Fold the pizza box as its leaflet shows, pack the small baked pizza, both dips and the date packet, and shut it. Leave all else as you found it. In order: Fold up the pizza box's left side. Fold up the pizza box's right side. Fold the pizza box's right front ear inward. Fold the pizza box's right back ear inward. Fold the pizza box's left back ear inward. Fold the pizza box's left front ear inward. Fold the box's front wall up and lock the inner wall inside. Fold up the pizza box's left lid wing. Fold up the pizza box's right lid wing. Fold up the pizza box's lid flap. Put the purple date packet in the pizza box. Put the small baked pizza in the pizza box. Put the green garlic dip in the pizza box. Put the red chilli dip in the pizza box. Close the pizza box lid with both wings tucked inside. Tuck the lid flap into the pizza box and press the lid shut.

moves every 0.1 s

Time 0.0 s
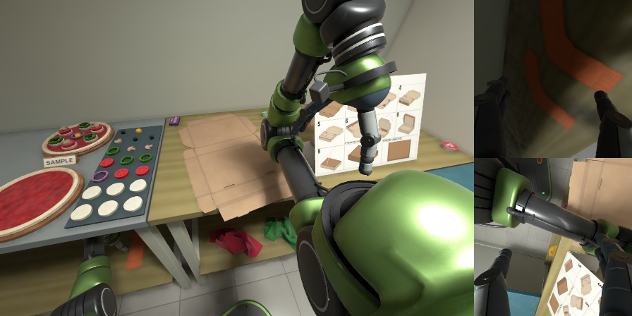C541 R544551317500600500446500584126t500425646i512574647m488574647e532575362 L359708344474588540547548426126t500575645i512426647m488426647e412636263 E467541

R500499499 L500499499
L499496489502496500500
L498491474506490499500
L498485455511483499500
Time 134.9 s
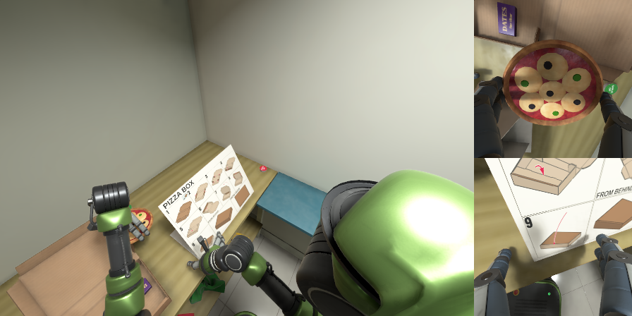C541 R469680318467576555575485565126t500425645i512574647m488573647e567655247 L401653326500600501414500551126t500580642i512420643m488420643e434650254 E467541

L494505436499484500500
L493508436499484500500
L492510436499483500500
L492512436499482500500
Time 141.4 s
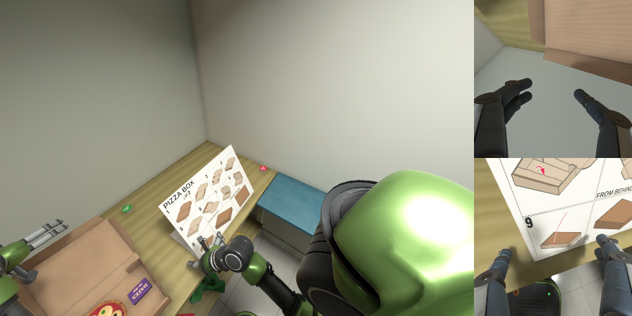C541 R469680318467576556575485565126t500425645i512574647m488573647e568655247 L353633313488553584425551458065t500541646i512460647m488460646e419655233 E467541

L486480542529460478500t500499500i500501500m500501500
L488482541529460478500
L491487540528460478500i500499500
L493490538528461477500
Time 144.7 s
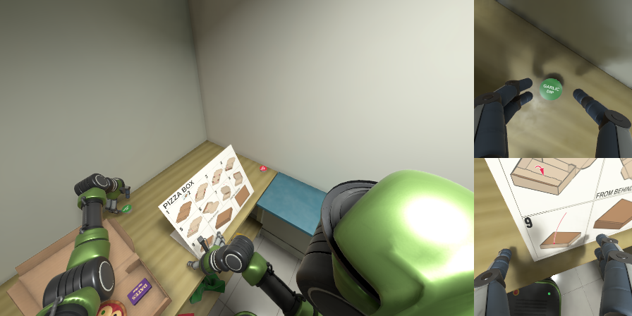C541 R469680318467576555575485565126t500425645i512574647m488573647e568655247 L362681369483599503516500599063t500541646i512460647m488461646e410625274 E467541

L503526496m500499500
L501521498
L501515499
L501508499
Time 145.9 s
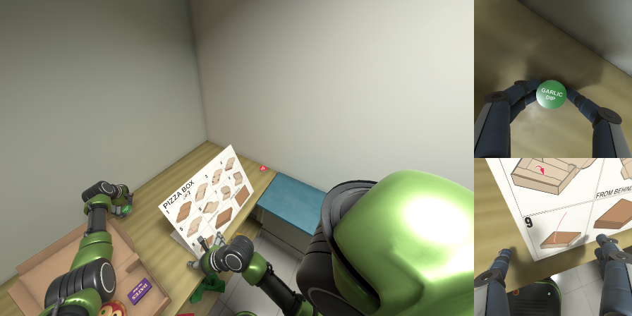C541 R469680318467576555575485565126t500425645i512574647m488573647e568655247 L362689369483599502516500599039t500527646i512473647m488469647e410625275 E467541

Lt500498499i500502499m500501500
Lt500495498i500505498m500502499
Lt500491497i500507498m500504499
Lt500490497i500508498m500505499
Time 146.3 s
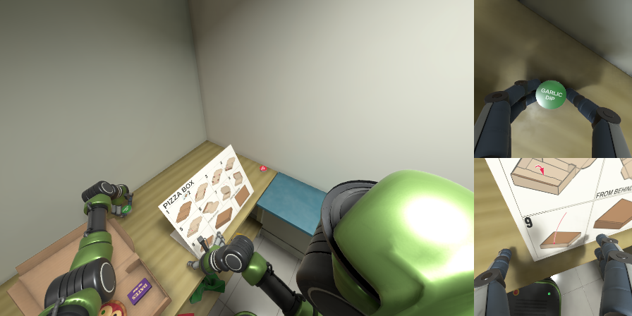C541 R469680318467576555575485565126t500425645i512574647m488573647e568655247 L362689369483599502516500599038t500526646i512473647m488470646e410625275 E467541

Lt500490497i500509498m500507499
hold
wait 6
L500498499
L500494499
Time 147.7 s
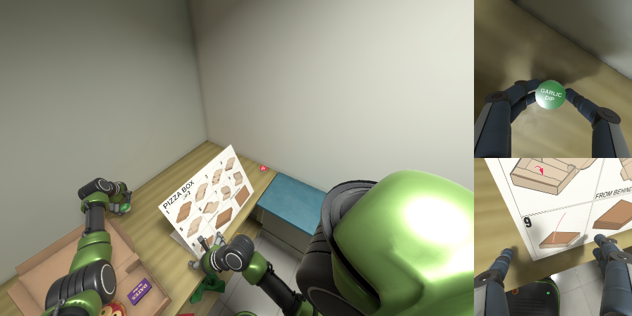C541 R470680318467577555573484567120t500430646i512568647m488568647e567656246 L363683368485599502517500599037t500525645i512473647m488470647e411626273 E467541

R539480518508477482500t500512500i500490499m500490499 L522453486498506487500
R549479534515475478500t500512500i500490499m500490499 L529448484497507487500i500508498m500505499
R553482548520478476500t500512500i500490500m500489500 L535446480498508491500t500492498m500506499
R554487556522482476500t500512500i500489500m500488500 L538447476498508495500t500491497i500509498
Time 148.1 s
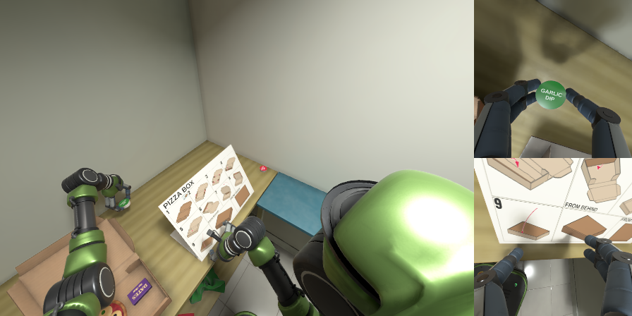C541 R485673328470576557546459579091t500446646i512555647m488554646e557658245 L372666363499600501524499597037t500526646i512473647m488471646e411627272 E467541

R553492561522486476500t500512500i500488500m500487500 L542454468499509498500
R551494564521488476500t500510500i500489500m500488500 L543462461499508500500
R550495565519489475500t500505500i500495500m500495500 L542474452500509501500m500506499
R550495566517489475500t500503500i500495500m500496500 L539485446500510501500
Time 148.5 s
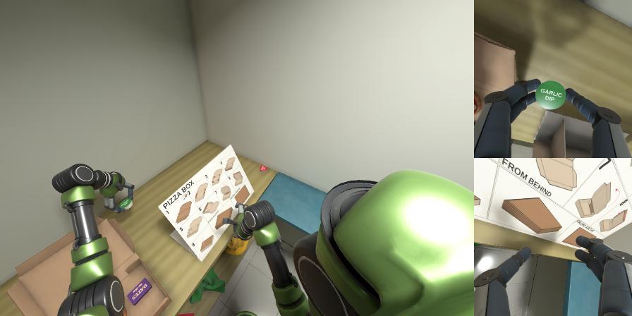C541 R502671349479567571519432571067t500458646i512543647m488541647e547660251 L386653351500600501533499594037t500526645i512473647m488471646e416636266 E467541

R549496567514488474500t500503500i500498500 L536495441500510500500
R549496568511487473500t500508499i500494500m500494500 L534502439499511500500
R548498569507486471500t500502500i500498500m500498500 L531507437499511499500
R546501570503484470500t500499500m500501500 L529510437499510499500
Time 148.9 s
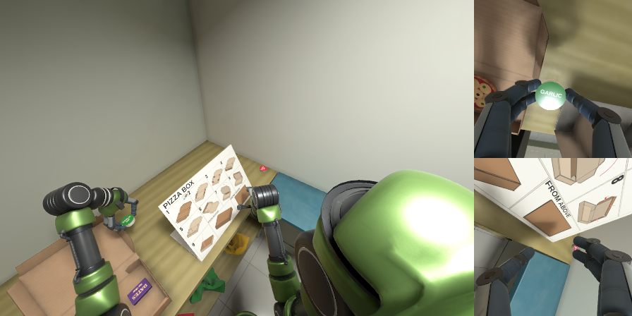C541 R519670373486562577486422561058t500463645i512539647m488538647e540662266 L397652331499600501545499589036t500525645i512474646m488470646e423647253 E467541

R543505571498481468500m500502500 L528512436499509498500
R538508571492479466500 L528513436498508498500
R529511568486477466500t500499500 L528514436498507498500
R520513563480476468500 L528514437499507499500
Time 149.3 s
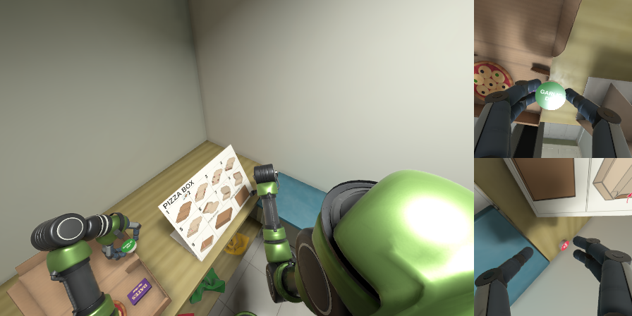C541 R532673397493571570445439557061t500460645i512539647m488539647e536660290 L407656310501600501553499585036t500525645i512474646m488470646e430656237 E467541

R509513556476475470500 L527516437500507500500
R500510551473474473500 L526518437501508502500
R494505547471472478500 L526522437503511504500
R491499544470472483500 L524525440506515507500
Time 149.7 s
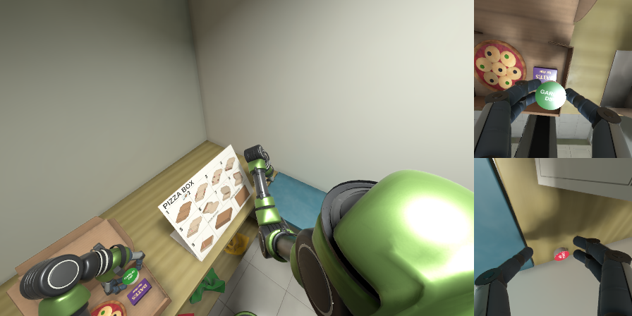C541 R534678414501590544415478547062t500460645i512539647m488539647e531648317 L416663289498600502561499579036t500525645i512474646m488470646e441662217 E467541

R494494537473474490500 L521524448508516509500
R497491531478477496500 L516523459508516509500t500495499i500506499m500505499
R500493519486485500500 L510529474506511507500
L505536487
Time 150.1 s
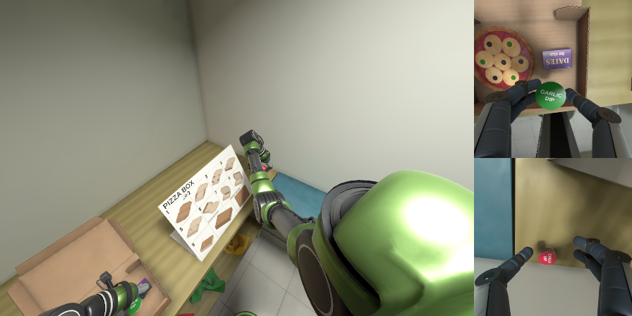C541 R532676426500599517403496525062t500460645i512539647m488539647e528633336 L421671274490599513574499567037t500526645i512474647m488470646e456661195 E467541

L502540495
L500538498
L500531498
L500523499500500500500
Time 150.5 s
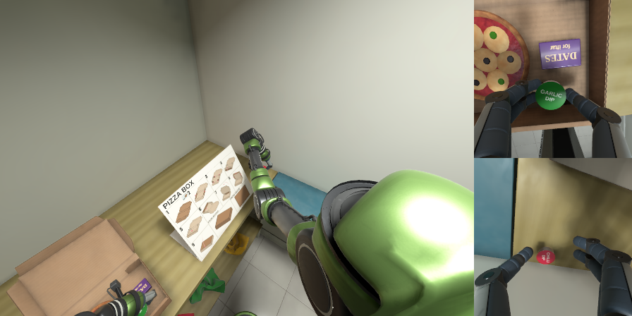C541 R532676426500599515403496524062t500460645i512539647m488539647e528631337 L422684273489598513576500566037t500526645i512474647m488470646e461659188 E467541

L500515499
L500509499
hold
Lt500496499i500504499m500504499
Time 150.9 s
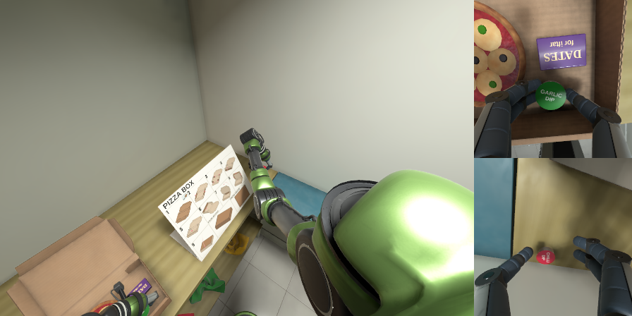C541 R532676426500599516403496524062t500460645i512539647m488539647e528632337 L422688273489598513576500566037t500526645i512474647m488471646e462658187 E467541

Lt500499500i500501500m500501500
Lt500501500i500499500m500499500
Lt500502500i500498500m500497501
Lt500503500i500496500m500496501
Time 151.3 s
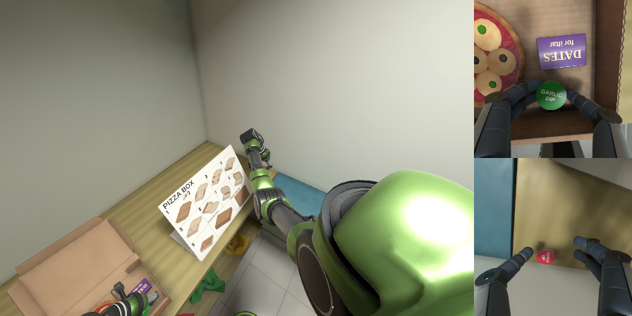C541 R532676426500599516403496524062t500460645i512539647m488539647e528632337 L422688274489598513576500566040t500528645i512473647m488470646e462658187 E467541

Lt500504500i500495500m500494501
Lt500509500i500492500m500489501
Lt500507500m500488501
Lt500505500m500487501
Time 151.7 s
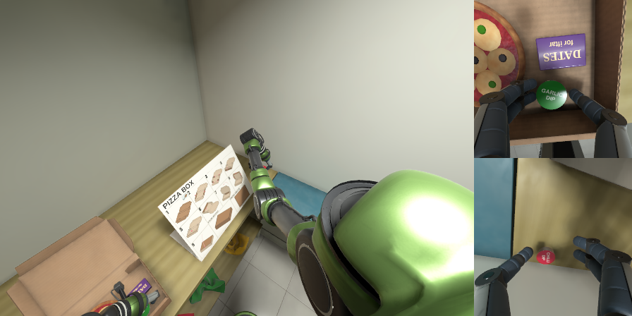C541 R532676426500599516403496524062t500460645i512539647m488539647e528632337 L422688274489598513576500566052t500535645i512466647m488466646e462658187 E467541

Lm500488500
hold
Lm500492500
hold
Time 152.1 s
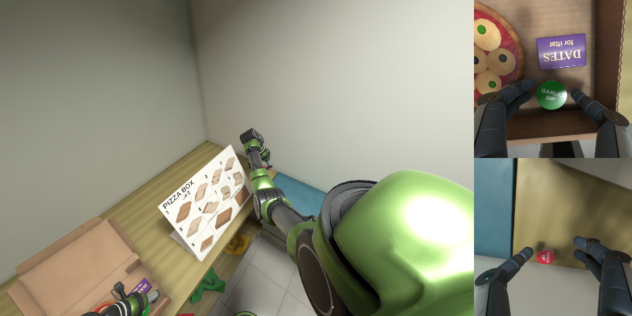C541 R532676426500599516403496524062t500460645i512539647m488539647e528632337 L422688274489598513576500566059t500537645i512464647m488457646e462658187 E467541

Lm500496501
Lm500497501
Lm500498501
Lm500499501
Lm500500501
hold
Lm500501501
hold
R499498498 Lm500502500
hold
R499498498 Lm500503500
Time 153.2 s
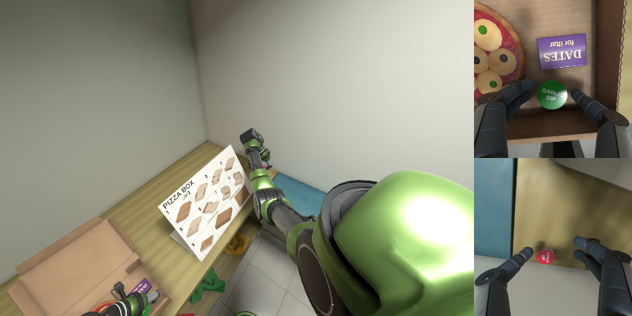C541 R532676426500599516403496524062t500460645i512539647m488539647e528632337 L422688274488598513576500566059t500537645i512464647m488458647e462658187 E467541

hold
Lm500503500
Lm500504500
hold
L500498499m500505500
L500494499
L500484499m500505500
L500473499m500502500
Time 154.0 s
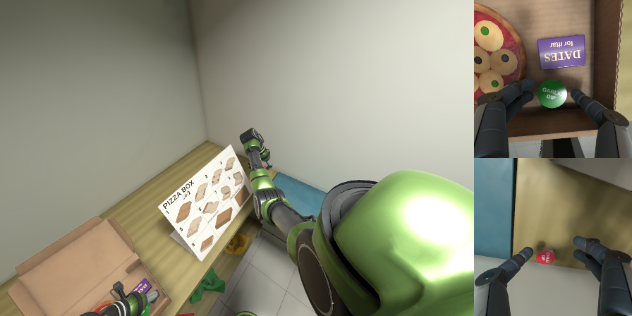C541 R532676426500599516403496524062t500460645i512539647m488539647e528632337 L422686273489598513576500565056t500537645i512464647m488463647e462658187 E467541

L500463499
L500457499
R504500506501499499500 L499463499
R510502519501497498500 L499477498
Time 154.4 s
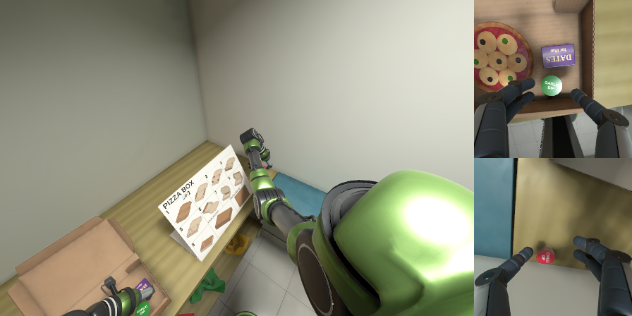C541 R532676427500599516403496523062t500460645i512539647m488539647e528631337 L422673274489598514576500566056t500537645i512464647m488464647e458660192 E467541

R516503530501495497500
R518504534501494497500
R516504527501495497500
hold
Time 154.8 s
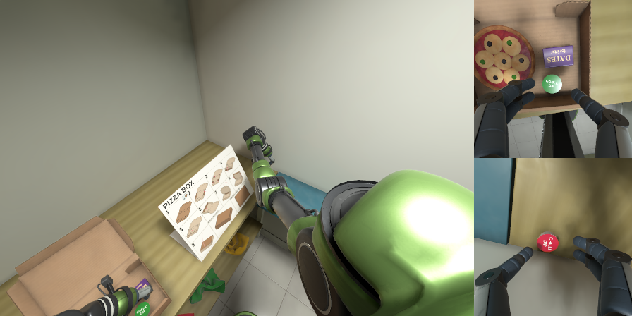C541 R537678437502599516402499518062t500460645i512539647m488539647e530622345 L421671273489598513575500566056t500537645i512464647m488464647e457660193 E467541

R503500505
R500499500500499500500
L500500499
hold
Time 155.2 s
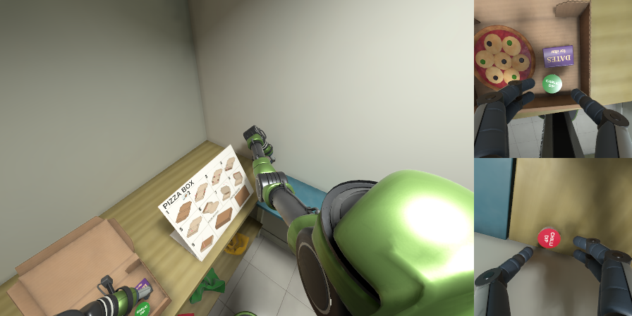C541 R538678439503599516401500516062t500460645i512539647m488539647e530620346 L422671273489598513576500566056t500537645i512464647m488464647e457660194 E467541

hold
R504509498t500499500i500501500m500501500
R508519498
R508526497
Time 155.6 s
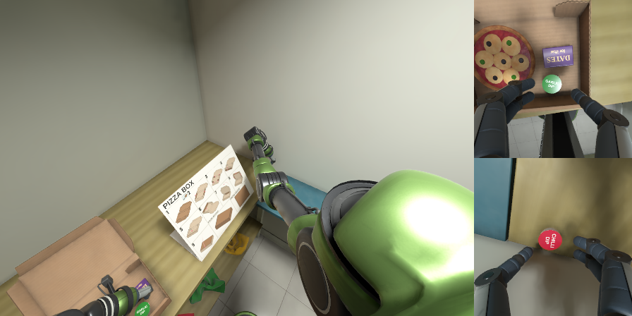C541 R539681439502599516401500516063t500460645i512539647m488540646e530620346 L422671273489598513576500566056t500537645i512464647m488464647e457660193 E467541

R505525498t500499500
R501520498501500500500
R500515498
hold
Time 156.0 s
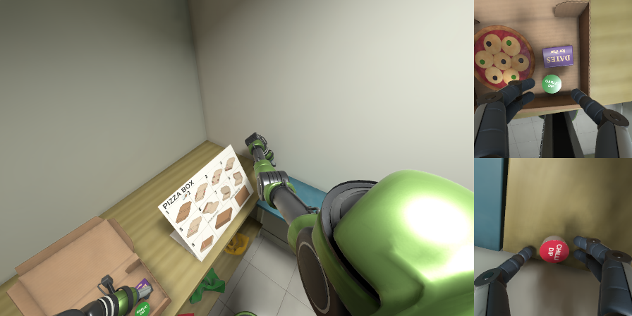C541 R540689438502599517401500516063t500459645i512540647m488540646e531619347 L422671273489598513576500566056t500537645i512464647m488464647e457660193 E467541

hold
hold
Rt500504500i500496500m500496500
Rt500512500i500488500m500488500
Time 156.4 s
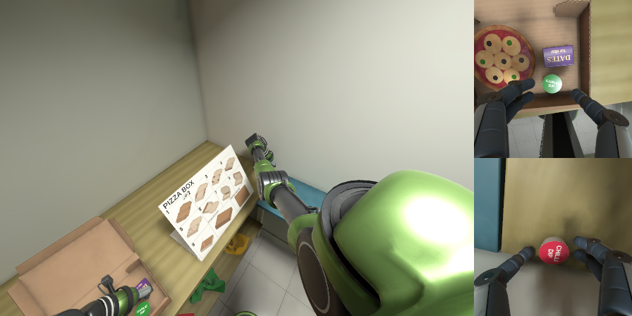C541 R540689439502599517401499516063t500459645i512539646m488539647e531619347 L422671274489598513576500566056t500537645i512464647m488464647e457660194 E467541

R500502498t500512500m500488500
Rt500512500i500488500m500488500
Rt500512500i500488500m500488500
Rt500501500i500488500m500499500
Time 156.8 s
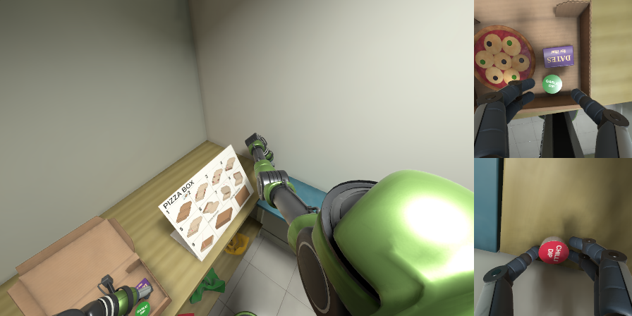C541 R540689439502599517401499516040t500472646i512531646m488528647e531619347 L422671274489598513576500566056t500537645i512464647m488464647e457660194 E467541

Rt500499499i500488500m500500499
Rt500504498i500502500m500495498
Rt500510498i500502500m500492499
Rt500513497i500500499m500491498
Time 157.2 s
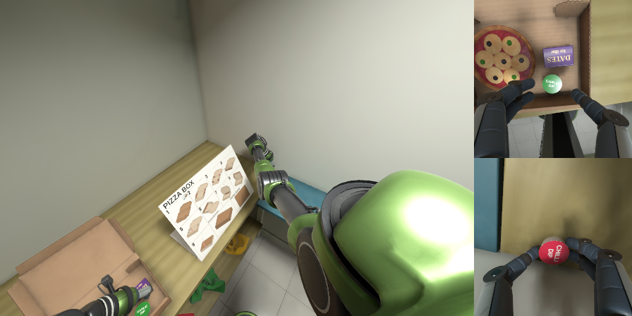C541 R540689439502599517401499516038t500473645i512527646m488528647e531619347 L422671274489598513576500566056t500537645i512464647m488464647e457660194 E467541

Ri500498500m500490498
Rt500509498i500496500m500488498
Rm500488497
hold
hold
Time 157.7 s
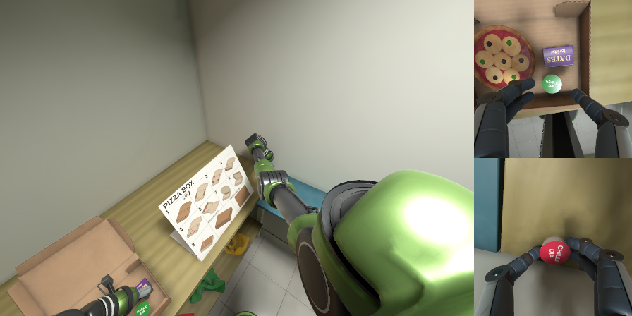C541 R540689439502599517401499516036t500474645i512528646m488529647e531619347 L422671274489598513576500566056t500537645i512464647m488464647e457660194 E467541

hold
R501502498
hold
hold
hold
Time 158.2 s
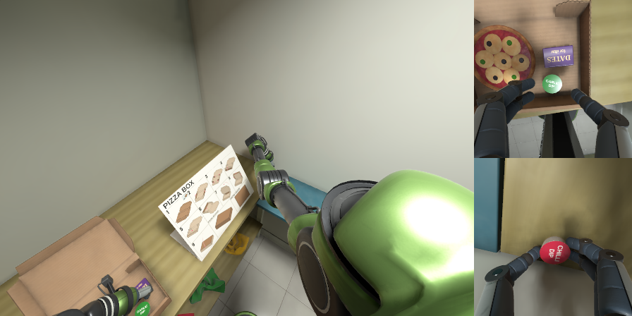C541 R540689439502599517401499516036t500474645i512528646m488529647e531618348 L422671274489598513576500566056t500537645i512464647m488464647e457660194 E467541

R501499498
R501494498
R501486498
R500478495500499499500
